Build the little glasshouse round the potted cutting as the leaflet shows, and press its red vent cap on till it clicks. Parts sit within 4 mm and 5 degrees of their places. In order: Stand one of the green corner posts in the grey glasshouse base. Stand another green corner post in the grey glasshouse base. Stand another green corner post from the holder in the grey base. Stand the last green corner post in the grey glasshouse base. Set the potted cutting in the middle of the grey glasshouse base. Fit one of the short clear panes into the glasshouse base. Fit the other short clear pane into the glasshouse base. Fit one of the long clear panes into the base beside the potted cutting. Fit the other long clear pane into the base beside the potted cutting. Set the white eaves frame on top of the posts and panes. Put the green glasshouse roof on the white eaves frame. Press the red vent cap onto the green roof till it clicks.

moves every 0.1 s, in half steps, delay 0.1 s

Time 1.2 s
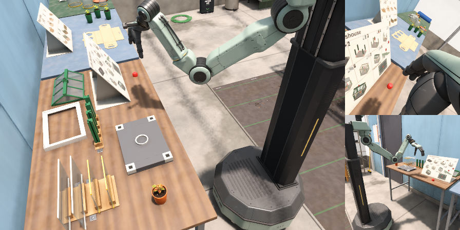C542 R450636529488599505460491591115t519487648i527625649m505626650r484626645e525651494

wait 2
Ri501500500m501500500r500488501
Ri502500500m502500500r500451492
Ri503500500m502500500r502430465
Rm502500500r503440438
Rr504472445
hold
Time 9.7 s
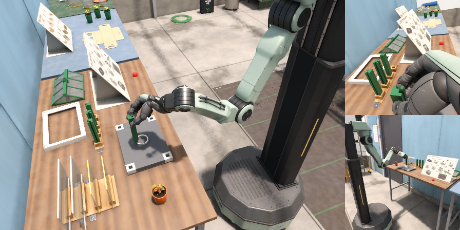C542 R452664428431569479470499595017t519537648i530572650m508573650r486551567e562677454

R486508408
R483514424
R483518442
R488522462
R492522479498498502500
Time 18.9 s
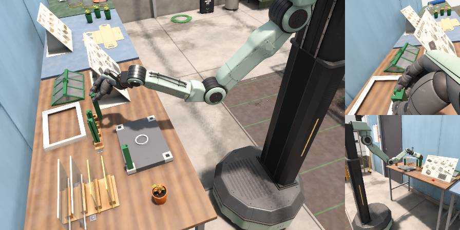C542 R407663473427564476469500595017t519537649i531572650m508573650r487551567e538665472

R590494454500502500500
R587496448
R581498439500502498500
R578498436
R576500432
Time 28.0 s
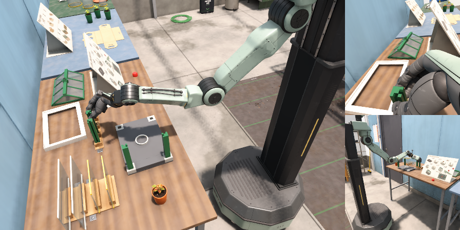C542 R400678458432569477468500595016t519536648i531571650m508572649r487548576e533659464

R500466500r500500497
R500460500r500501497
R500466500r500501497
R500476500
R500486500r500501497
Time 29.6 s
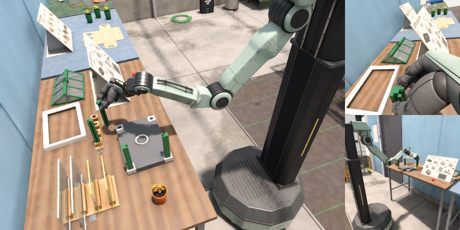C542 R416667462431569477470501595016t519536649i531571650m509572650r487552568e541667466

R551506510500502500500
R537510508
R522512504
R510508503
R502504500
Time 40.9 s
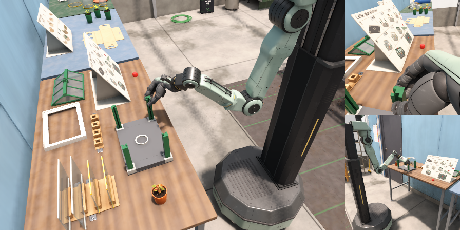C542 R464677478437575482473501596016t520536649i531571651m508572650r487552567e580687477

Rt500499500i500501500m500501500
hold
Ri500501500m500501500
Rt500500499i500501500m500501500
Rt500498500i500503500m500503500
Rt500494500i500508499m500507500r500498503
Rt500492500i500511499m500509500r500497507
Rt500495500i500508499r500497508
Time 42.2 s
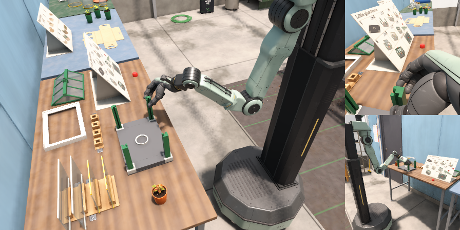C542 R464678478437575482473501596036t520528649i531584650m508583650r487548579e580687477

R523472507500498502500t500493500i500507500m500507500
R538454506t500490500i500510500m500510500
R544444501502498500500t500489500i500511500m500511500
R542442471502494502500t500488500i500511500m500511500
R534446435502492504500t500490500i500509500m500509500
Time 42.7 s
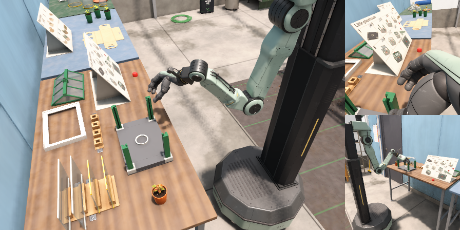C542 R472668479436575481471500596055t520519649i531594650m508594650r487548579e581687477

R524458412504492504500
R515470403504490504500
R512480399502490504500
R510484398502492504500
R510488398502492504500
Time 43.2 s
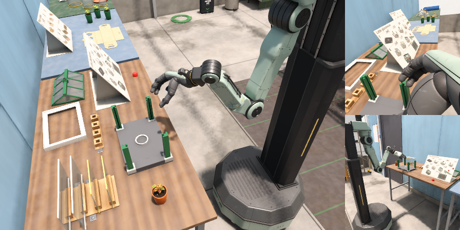C542 R478658456435572478464496593074t520510649i531602650m508602650r487548579e579686468

R510492396502490504500
R512496397500490502500
R514498399500490502500
R514502399500490502500
R514506399498490504500
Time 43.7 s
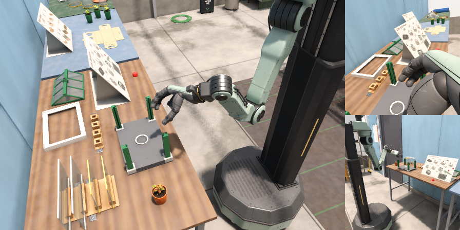C542 R482656428434571474457493590074t520510649i531602650m508602650r487548579e578683457

R517514401498490504500
R519520404496488502500
R521528408496488502500
R522540412494488501500
R523554422494488499500
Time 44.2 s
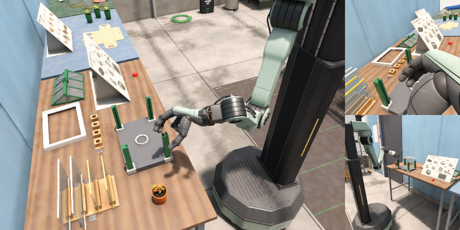C542 R486660400435568467449493586074t520510649i531602650m508602650r487548579e580681448

R521568436492488499500
R517576456492488501500
R513580473492490501500
R503572488494492499500
R496560496496492500500
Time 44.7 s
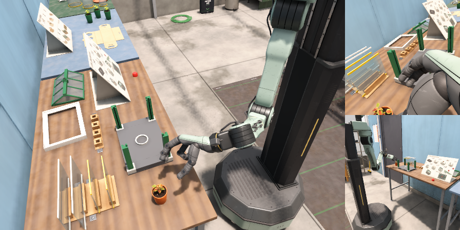C542 R492679383438565457441498581074t520510649i531602650m508602650r487548579e586684452

R490544497496494500500
R489530495498496500500
R492516497
hold
hold
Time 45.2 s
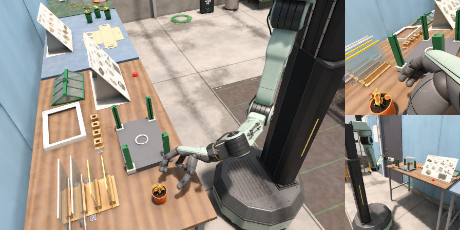C542 R490690382440564452438500578074t520510649i531602650m508602650r487548579e588685456

hold
R491510491
R480522482
R471530474
R467534472
R469534474
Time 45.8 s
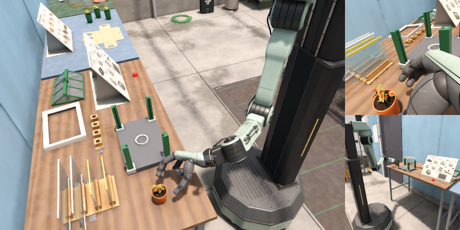C542 R486694378440564452438500578074t520510649i531602650m508602650r487548579e586684453

R472528479
R480522486
R487514490
R494506495
R498502498
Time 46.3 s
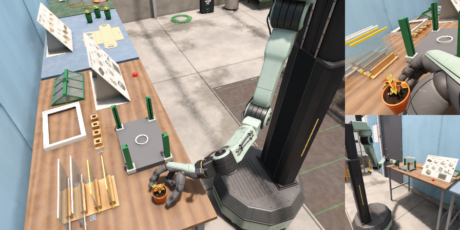C542 R479702373440564452438500578074t520510649i531602650m508602650r487548579e581681448

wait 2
Rt500503500i500498500m500498500
Rt500506500i500494500m500495500
hold
Rt500505500i500495500m500495500
Rt500504500i500495500m500495500
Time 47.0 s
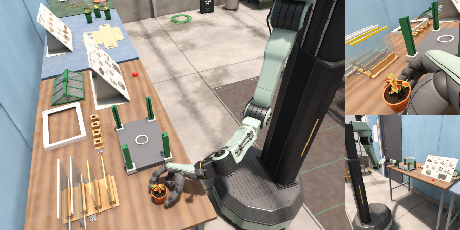C542 R479702372440564452438500578065t520514649i531598650m508598650r487548579e581681448

Ri500495500m500495500
Rt500504500i500495500m500495500
Rt500504500i500495500m500495500
Rt500504500i500495500m500495500
Rt499504500i500495500m500495500
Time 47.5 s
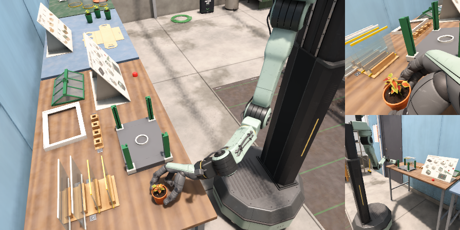C542 R479702372440564452438500578052t520520649i531590650m508591650r487548579e581681448

Rt499504500i500495500m500495500
Rt500499500i500501500m500495500
Rm500498500
Rt500506499i499497499m500499499
Rt500513498i499494499m500497498r500501497
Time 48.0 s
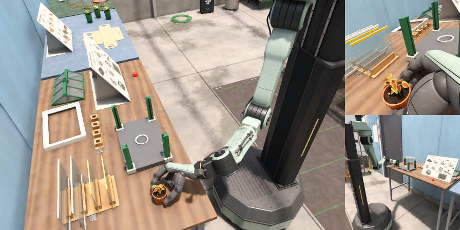C542 R479702372440564452438500578048t520520649i531588650m508585650r487548579e581681448

Rt501516498i499492499m500495498r500500496
R500496500t501514498
R500484500m500494498r500500497
R500470500r500500497
R500466500r500500497
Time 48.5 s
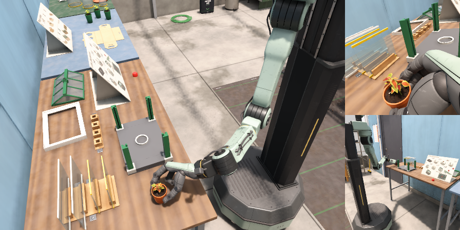C542 R479699372440564452437500578044t519523649i531587650m508585649r487548575e581681448

R500468500m500494499r500501497
R500480500r500501497
hold
Rr500501497
hold
R500498502
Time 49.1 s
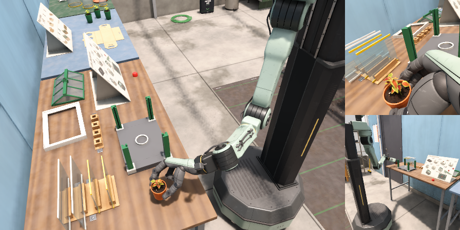C542 R479694372440564452438500578044t519523649i531587650m508585650r487550569e581681447

R498482504r500502499
R495462509500502500500
R490442521
R484432532500504500500
R477426544
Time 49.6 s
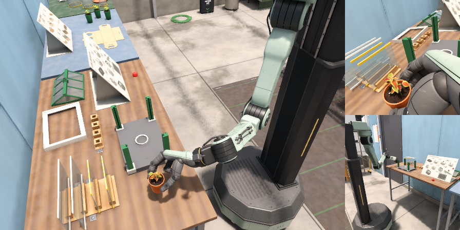C542 R477684376440564453438500579044t519523649i531587650m508585650r487552568e579680447

R474426555500504500500
R470430565500506500500
R469440573500506500500
R469454581500506500500
R468468587500506500500
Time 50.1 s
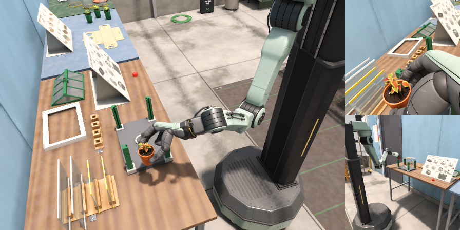C542 R469666393438565455442500581044t519523649i531587650m508585650r487552568e574679448

R469486591500506502500
R471504593500506502500
R473520592500506500500
R476534590500506500500
R480546584502506500500
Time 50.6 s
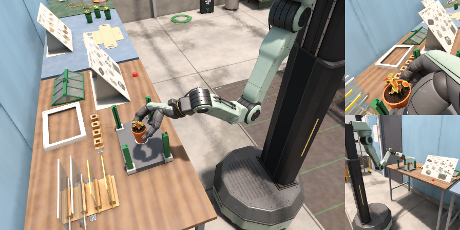C542 R461666419436564458446501584044t519523649i531587650m508585650r487552568e572682458

R483554579502506502500
R484558567500506502500
R488558555
R491554543500504500500
R494548532
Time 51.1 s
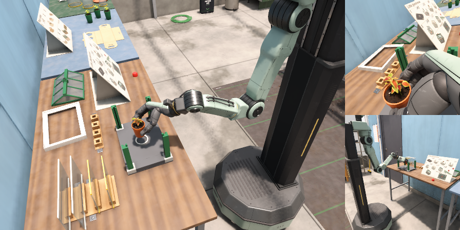C542 R456683439434564461450500586044t519523649i531587650m508585650r487552568e581687471

R498538520502504500500
R499530510
R500514504
hold
hold
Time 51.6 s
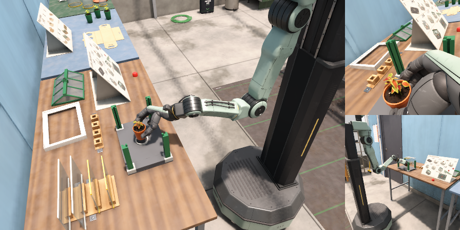C542 R456689442433564463451500587044t519523649i531587650m508585650r487552568e583687473

hold
R500508498
R498518498
R500520500
R500518500
R500516500
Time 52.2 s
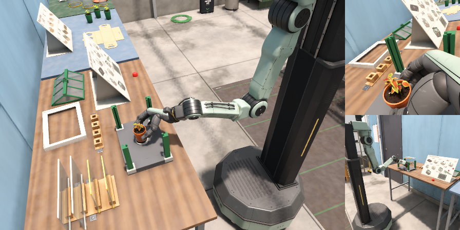C542 R456693442433565463451500587044t519523649i531587650m508585650r487552568e585688473

R500514500
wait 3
R500500500t501510499i500495499m500495499
Rt500503500i500498500m500498500
Rt500499500i500501500m500501500
hold
Ri500501500m500501500
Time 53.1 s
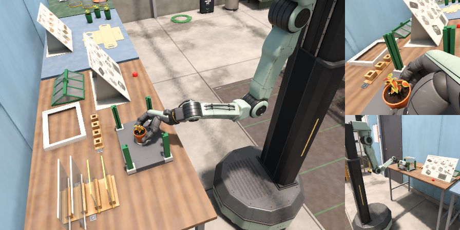C542 R456695442433564463451500587047t519521649i531588650m508587650r487552568e585688473

Rt500499500i500501500m500501500
Rt500497500i500503500m500503500
Rt500493500i500507500m500509500r500498503
Rt500491500i500509500m500511500r500499506
Rt500490500i500511500m500512500r500499506
Rt500494500r500499507
Rr500499505
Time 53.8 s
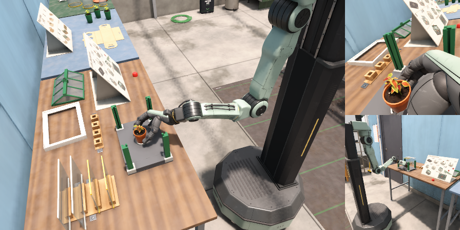C542 R456695442433564463451500587067t519512649i531598650m508598650r487551573e585688473

Rr500498505
hold
R500498500
R500486500
R500470500
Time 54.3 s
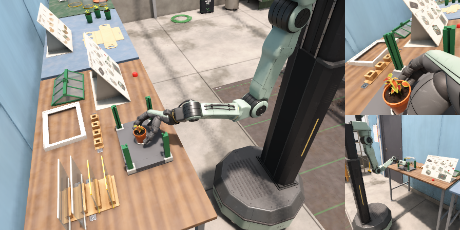C542 R456695442433565463451500587074t519509649i531602650m508602650r487548579e585688473

R500456500
R500448500
R500446500
R500450500
R500460500
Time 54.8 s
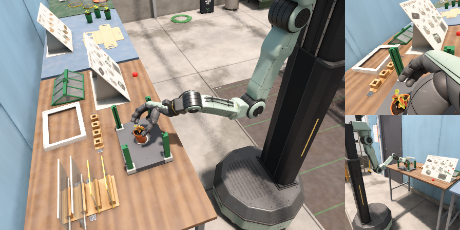C542 R456682442433564463451500587074t519509649i531602650m508602650r487548579e581687472

R500470500
R500484500
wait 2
R500500500
R500494500
R500486500e502486500
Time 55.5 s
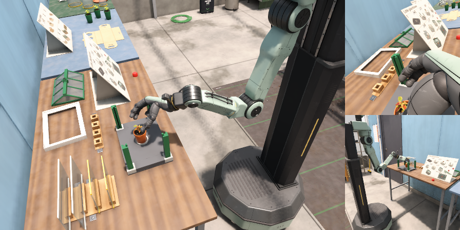C542 R456676442433565463451500587074t519509649i531602650m508602650r487548579e578686470

R500476500e502474502
R500468500e502466502
R500460500e500462500
R500452500e498458500
R500450500e498458500
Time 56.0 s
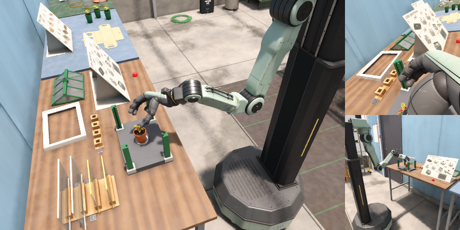C542 R456669442433564463451500587074t519509649i531602650m508602650r487548579e578679470

R500454500e498458500
R500458500e500460500
R500460500e500460500
R500460500e500460500
R500462500e502460500
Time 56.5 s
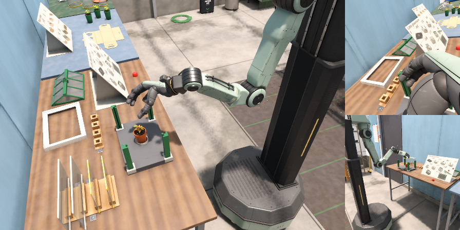C542 R456656442433564463451500587074t519509649i531602650m508602650r487548579e578667470

R500460500e502460500
R500462500e502460502
R500460500e502460500
R500458500e500460500
R500460500e500460500
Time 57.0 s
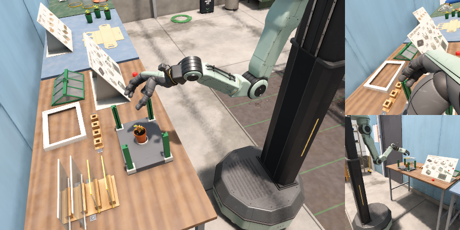C542 R456645442433564463451500587074t519509649i531602650m508602650r487548579e578656470

R500460500e502460500
R500460500e502460500
R500460500e502460500
R500460500e502460500
R500460500e500460500
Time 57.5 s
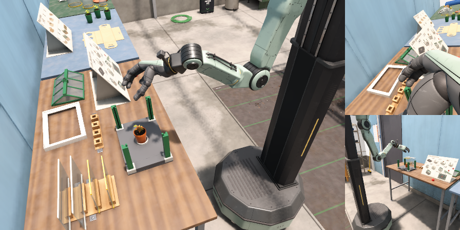C542 R456633442433564463451500587074t519509649i531602650m508602650r487548579e578644470

R500460500e502460500
R500458500e500460500
R500460500e502460500
R500464500e504460502
R500474500e508464503
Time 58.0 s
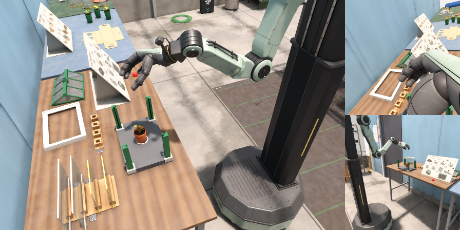C542 R456622442433564463451500587074t519509649i531602650m508602650r487548579e578633470

R500484500e506476503
R500492500
hold
hold
hold
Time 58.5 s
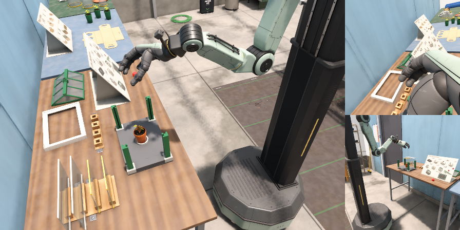C542 R456618442433565463451500587074t519509649i531602650m508602650r487548579e579627470

hold
B500500501
B500500504
B500500510
B500500516
B500500521
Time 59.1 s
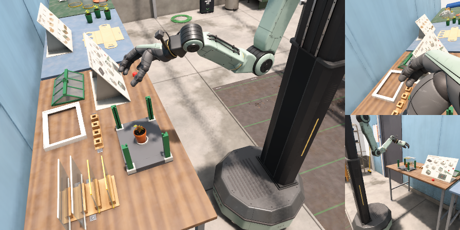C542 R456618440434564462450500587074t519509649i531602650m508602650r487548579e579627470

R500500498 B501500526
B501500530
R500500498 B500500535
B500500540
B501500544
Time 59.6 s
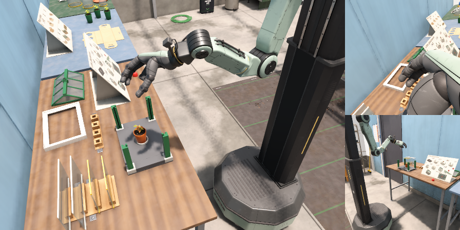C542 R462618422438565455441500581074t519509649i531602650m508602650r487548579e581627465

B501500548
B501500552
B501500555
B501500558
B501500561
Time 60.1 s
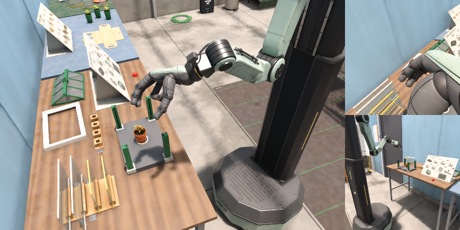C542 R477618392448565444427500568074t519509649i531602650m508602650r487548579e585627457

R503498499 B501500563
B501500565
B501500567
R500500500 B501500568
B501500568
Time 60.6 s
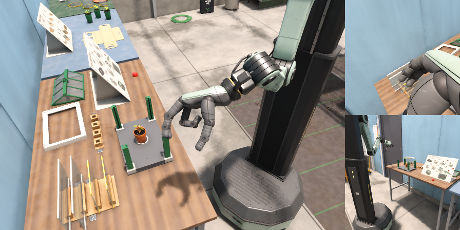C542 R505618359463565433412500548074t519509649i531602650m508602650r487548579e594627448

B501500569
B501500569
B501500568
B501500567
B501500566
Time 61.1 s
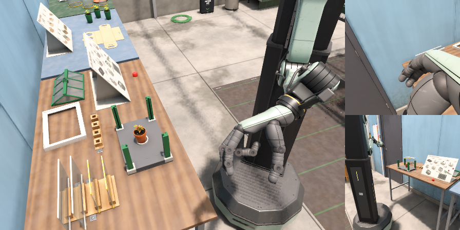C542 R543618332482565426403500523074t519509649i531602650m508602650r487548579e605627442

B501500564
B501500562
B501500559
B500500556
B500500553
